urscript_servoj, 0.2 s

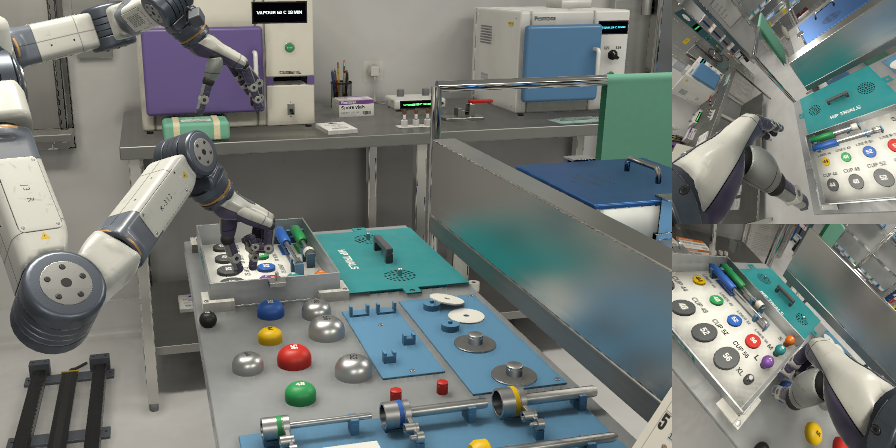R joints 3 49 -12 136 34 -82 38, 431 -251 79, 0 6 -100, 100 6 0, 3, tips 15 33 125, 16 59 127, 6 43 74, -10 40 66, -21 39 59. L joints 98 27 -80 112 65 -96 82, 521 32 293, 0 0 -100, -100 0 0, 96, tips 15 12 123, 21 -106 124, 4 -106 125, -13 -107 122, -28 -104 102. Torso joints 731. Base. Camera -30 -1433 526, 45 85 -29, 88 -47 -1
servoj([0.0488, 0.8543, -0.2051, 2.3678, 0.5901, -1.4321, 0.6718]) # right
rq_move(246) # right
set_thumb([0.015, 0.033, 0.125]) # right
set_index([0.016, 0.059, 0.127]) # right
set_middle([0.006, 0.043, 0.074]) # right
set_ring([-0.010, 0.040, 0.066]) # right
set_little([-0.021, 0.039, 0.059]) # right
servoj([1.7088, 0.4645, -1.3923, 1.9523, 1.1293, -1.6773, 1.4252]) # left
rq_move(0) # left
set_thumb([0.015, 0.012, 0.123]) # left
set_index([0.021, -0.106, 0.124]) # left
set_middle([0.004, -0.106, 0.125]) # left
set_ring([-0.013, -0.107, 0.122]) # left
set_little([-0.028, -0.104, 0.102]) # left
set_torso([0.731])
set_base([0.000, 0.000, 0.0000])

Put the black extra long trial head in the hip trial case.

servoj([-0.2532, 0.9378, 0.0657, 2.4240, 0.7577, -1.2608, 0.5701]) # right
rq_move(192) # right
set_thumb([0.015, 0.021, 0.125]) # right
set_index([0.015, 0.076, 0.127]) # right
servoj([1.7086, 0.4663, -1.3922, 1.9514, 1.1296, -1.6763, 1.4225]) # left
set_base([0.000, 0.000, 0.0001])
